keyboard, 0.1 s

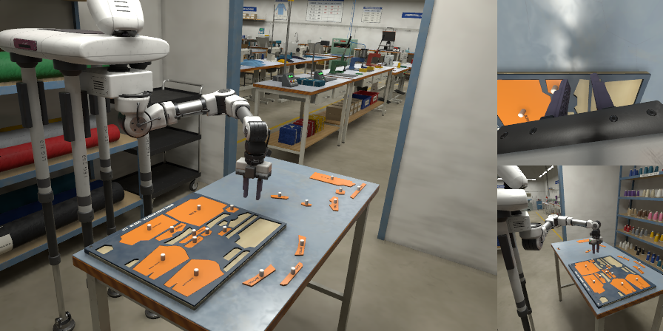R 42 547 1172, 0 100 -1, 95 0 -32, 34. Base. Camera 622, 2 35 94, 100 -6 0

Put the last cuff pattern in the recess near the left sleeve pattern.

> d17 w21 q2
